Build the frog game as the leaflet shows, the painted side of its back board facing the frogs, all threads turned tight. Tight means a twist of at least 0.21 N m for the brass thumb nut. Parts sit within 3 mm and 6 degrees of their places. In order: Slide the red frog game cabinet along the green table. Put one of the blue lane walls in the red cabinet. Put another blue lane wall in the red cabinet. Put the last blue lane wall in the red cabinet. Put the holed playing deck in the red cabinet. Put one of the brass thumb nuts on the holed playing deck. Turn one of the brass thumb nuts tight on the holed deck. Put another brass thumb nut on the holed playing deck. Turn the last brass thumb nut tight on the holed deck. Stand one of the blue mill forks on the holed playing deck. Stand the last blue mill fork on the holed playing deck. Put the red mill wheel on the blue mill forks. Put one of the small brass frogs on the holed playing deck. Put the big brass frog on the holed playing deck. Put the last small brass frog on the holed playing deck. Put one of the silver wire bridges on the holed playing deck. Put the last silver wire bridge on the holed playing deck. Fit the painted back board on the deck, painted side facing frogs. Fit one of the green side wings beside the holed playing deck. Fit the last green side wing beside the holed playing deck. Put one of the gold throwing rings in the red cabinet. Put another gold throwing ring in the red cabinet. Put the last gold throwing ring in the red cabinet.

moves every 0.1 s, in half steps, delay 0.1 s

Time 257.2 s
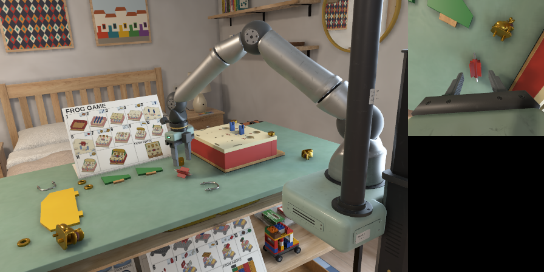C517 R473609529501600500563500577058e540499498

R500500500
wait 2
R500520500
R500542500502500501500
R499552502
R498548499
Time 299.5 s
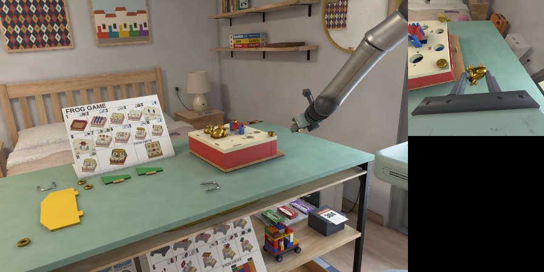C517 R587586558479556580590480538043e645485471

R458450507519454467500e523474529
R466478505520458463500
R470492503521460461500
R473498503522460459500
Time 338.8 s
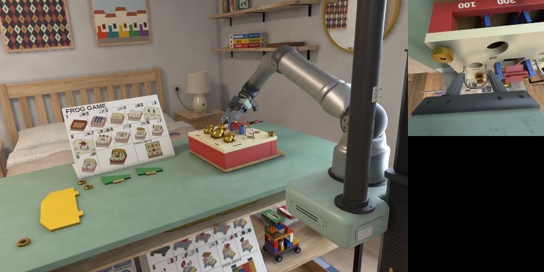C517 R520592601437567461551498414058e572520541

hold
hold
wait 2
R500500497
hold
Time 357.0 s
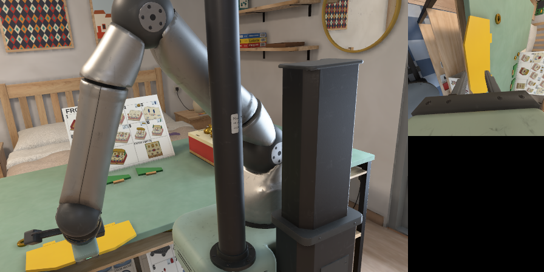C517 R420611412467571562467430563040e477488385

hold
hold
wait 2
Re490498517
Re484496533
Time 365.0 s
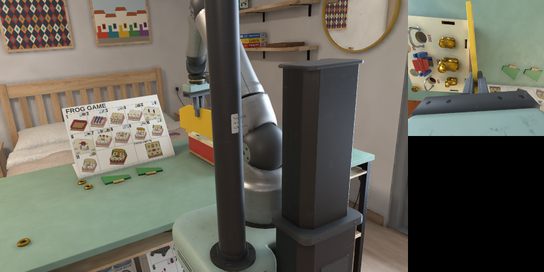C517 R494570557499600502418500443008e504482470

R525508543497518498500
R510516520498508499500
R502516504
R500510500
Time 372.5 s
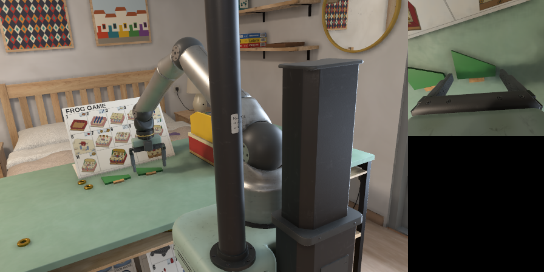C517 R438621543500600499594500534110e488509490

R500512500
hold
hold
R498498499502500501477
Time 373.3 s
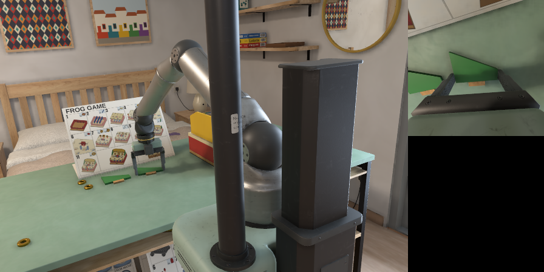C517 R438623543500600500594500534099e488510490

hold
R500478500
R506452499500502500500
R525428496500514500500
R545412493498526499500
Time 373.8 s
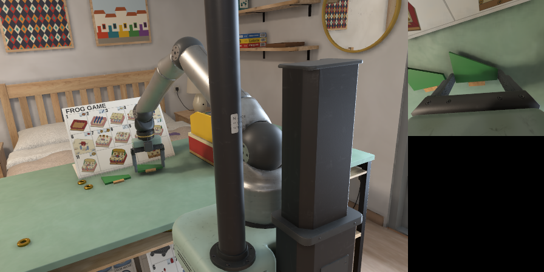C517 R439615543500600500595500532099e491503487

R557398490498532499500
R561394488498534499500
R563392489500538500500
R564392490500538500500e549440449
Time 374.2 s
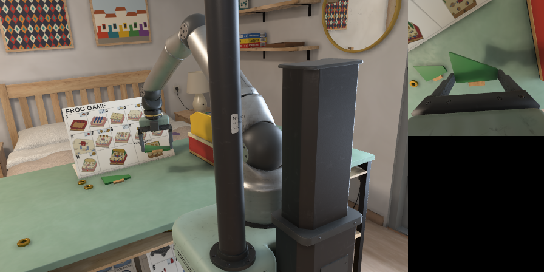C517 R452593541500600500600500507099e500487476

R571396488498540499500
R578404488498544499500
R587426487498550499500
R596452484498558499500
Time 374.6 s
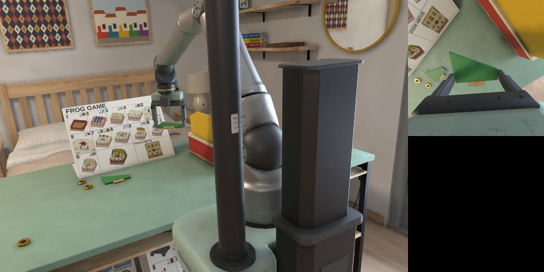C517 R468571538500600500597500474099e511476464

R600476482500560500500
R600492482500558500500
R602498483498558499500
R601500484498560499500
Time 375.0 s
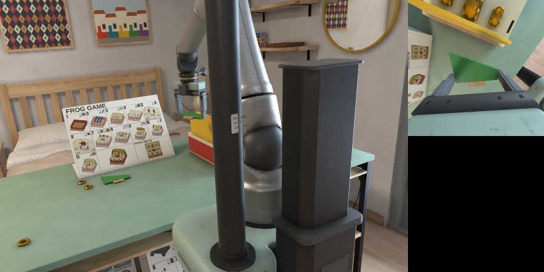C517 R490566534500600500575500434099e518471454

R602500483500560500500
R602500483500558500500
R600500482498558499500
R600500482500558497500
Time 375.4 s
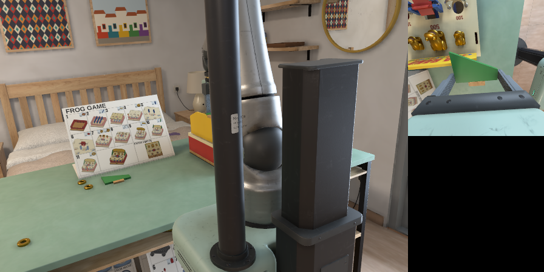C517 R513566530499600500538500407099e524468448

R599500483501558498500
R601500484500558500500
R602500483500560500500
R600502482500560500500
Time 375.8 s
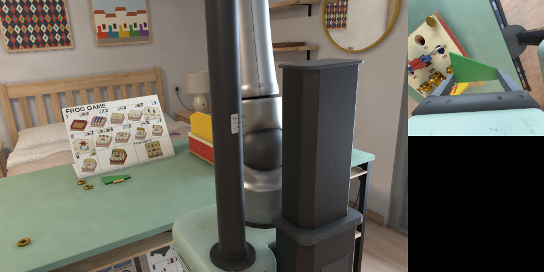C517 R536566526500600500493500400099e528467445

R600518482498558499500
R599540483498556499500
R589566486501552498500
R579588486501546498500
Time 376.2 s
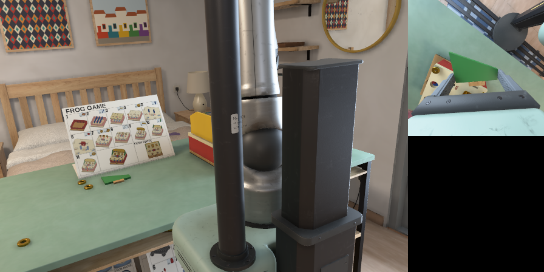C517 R558573522500600500450500413099e531468450

R570602489500540500500
R565606488500538500500
R563606489501536498500e535540575
R560604489501536498500
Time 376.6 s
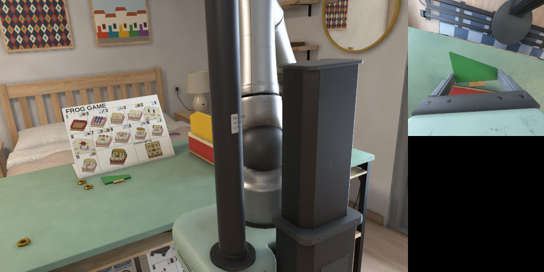C517 R573595519500600499425499433099e537476467

R555594489500532500500
R546580491500526500500
R528564496501516498500
R513552499501508498500
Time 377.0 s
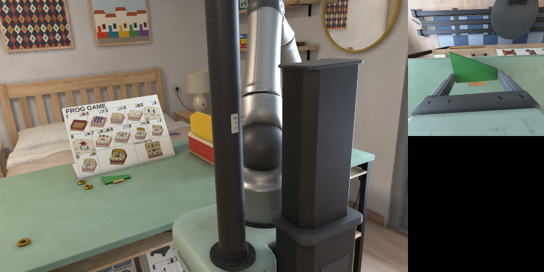C517 R585615517500600499412499452099e545486479

R504536498
R501522498
R500510500
hold
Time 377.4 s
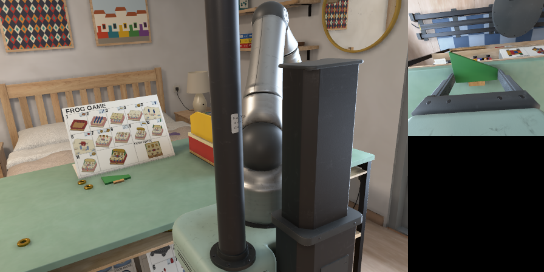C517 R585622516500600500411500454099e547489483

hold
hold
R500500500500500500511
hold
hold
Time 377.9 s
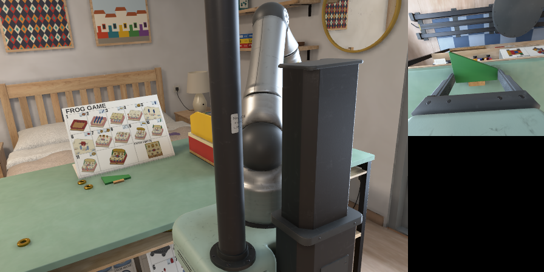C517 R586623516500600500411500454110e548489483

hold
R500488500
R500466500
R502460497506488502460
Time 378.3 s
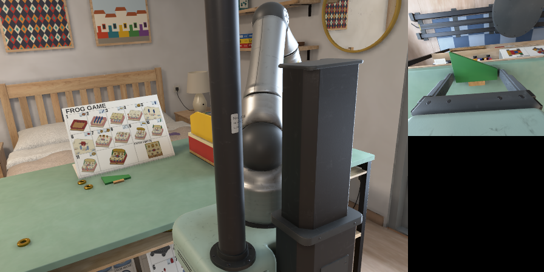C517 R586620516500600500411500454110e546487481

R509470491515470503460
R514484488521456505460
R514492488525450506469
R515496486526448504500
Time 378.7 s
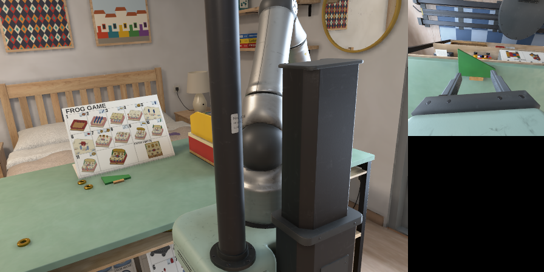C517 R587615515496599512426505433048e557482469

R516496485528448503500
R515496486530448500500e588500423
R515496486531448498500
R516496485532450496500
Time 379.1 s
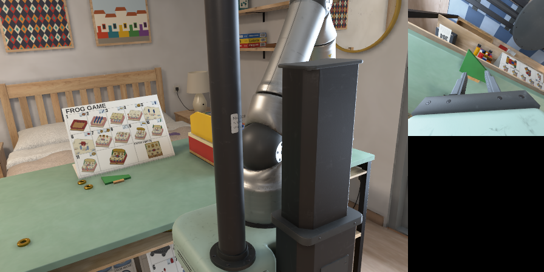C517 R591614511487595529457522412040e575481453

R515496486534450495500
R516494485535452493500
R516496485535454489500
R516496485537456487500
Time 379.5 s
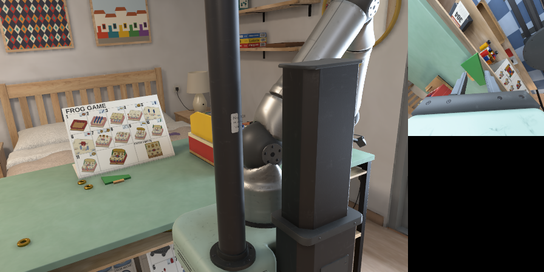C517 R594613508478586546493546411040e592487433

R516494485535458486500
R515494486532464486500
R510496490527472490500
R506498492520480493500
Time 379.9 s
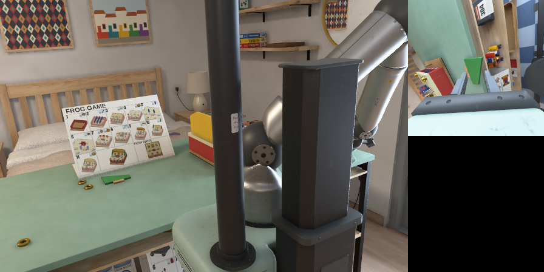C517 R597612505471575559523565428040e603497414

R505498494514486495500
R502498497507492498500
R501500498503496500500
hold
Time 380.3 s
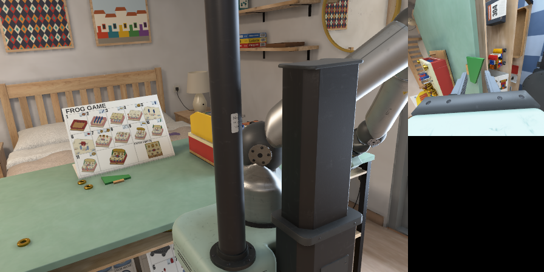C517 R598611504468571563532571437040e605501410

hold
hold
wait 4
Re491488519
Re484478533
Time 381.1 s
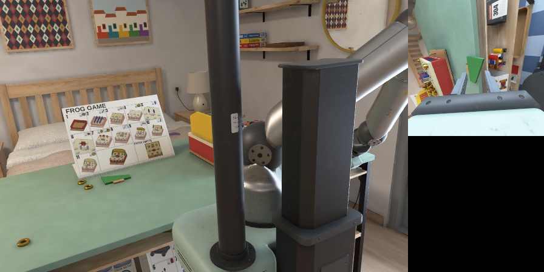C517 R598611504467571563532571437040e604500411

Re483476537
Re483478537
R500502500503500500500e490488527
R500508503511500505500e516518495
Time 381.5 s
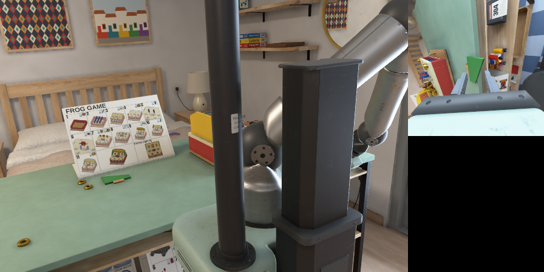C517 R598611504467570563532571438040e601495418

R499514502522500511500
R499520502533500516500
R499520502541500522500e563616427
R500522503545500523500e554622443
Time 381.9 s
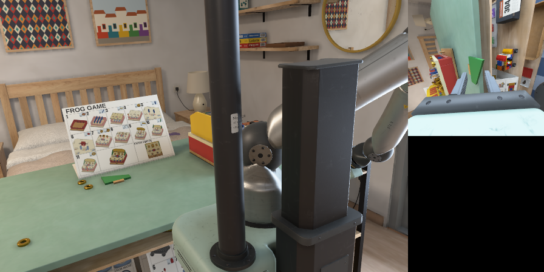C517 R598615505460549577522587456040e613514406

R500524503545500523500e545616469
R500524500545500523500e537608490
R499522502541500522500e529600504
R493518512533500519500e522592504
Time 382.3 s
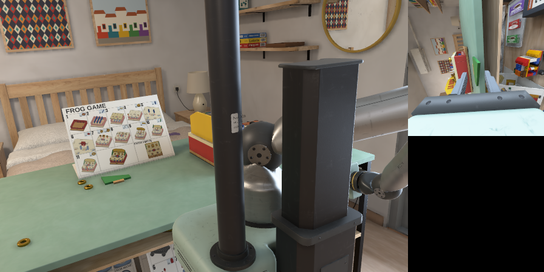C517 R598620505454513588506599488040e621538402

R489512522525500513500e515576503
R484506528e508546513
R482502531503500502500
R484500528
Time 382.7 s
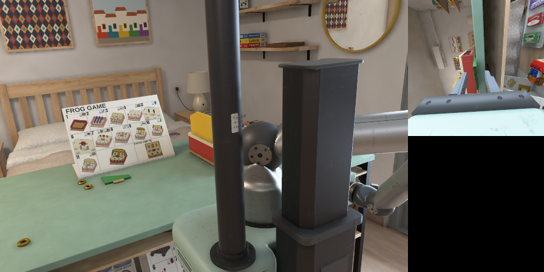C517 R595622511454500589500600500040e623549405

R490500520
R495500511
R498500503500502500460
R500500500
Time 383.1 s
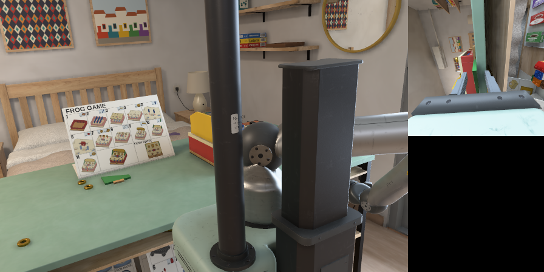C517 R593622514454500589500600500029e624551406

hold
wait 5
R502502501
hold
hold
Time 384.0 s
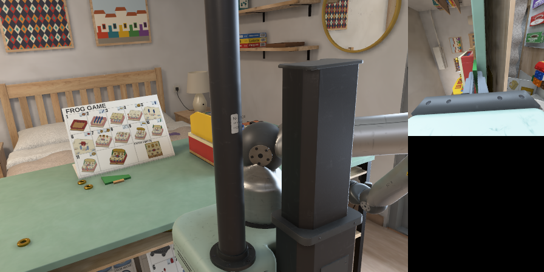C517 R593622514454500589500600500007e624551406

R502478501
R499452502499500494500
R486424505501498481500
R474406508502496467500
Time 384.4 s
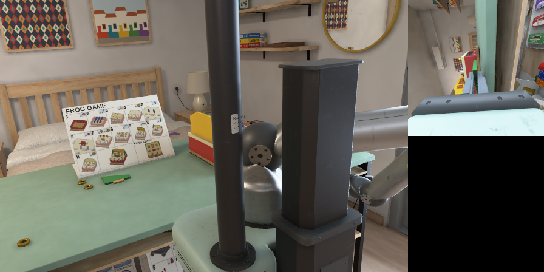C517 R592612514454503589507600500007e622541404

R463394513501494454500
R458390517501494444500
R457394515501492444500
R459400512502488447500e424366509
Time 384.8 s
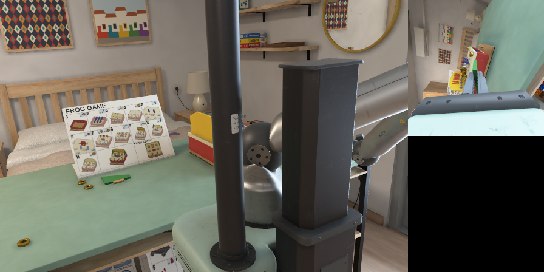C517 R584589518455521587545589502007e611512402

R461404513503486448500e410368518
R458410514502484447500e396376520
R458432514500478446500e390392531
R461458513500476446500e400416538
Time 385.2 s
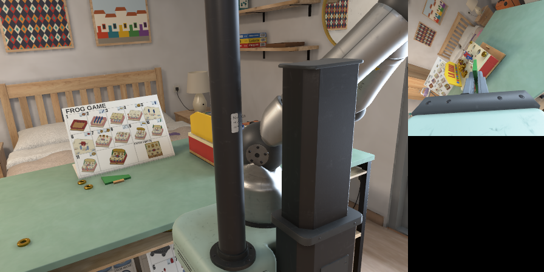C517 R575570520456540581577563510007e588484408

R466480512502474447500
R469498509501472448500
R467504511499470447500
R467506511499468447500
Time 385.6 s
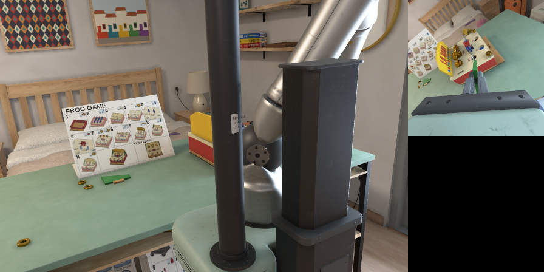C517 R567568523460558571592528529007e573474416

R469506509497466450500
R469504509497464453500
R466504510496462455500
R468506506495460456500
